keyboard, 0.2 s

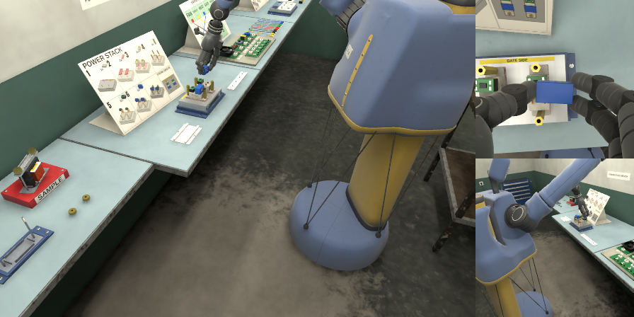R -131 615 1390, -27 95 14, 44 -1 90, 36, tips 0 -30 176, 15 28 178, -15 28 178. Base. Camera 1579, 2 63 77, 100 -3 0

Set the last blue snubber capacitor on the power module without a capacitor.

> d7 f14 s19 q4 x15 thumb 0 -2 1 index 0 3 1 middle 0 1 0
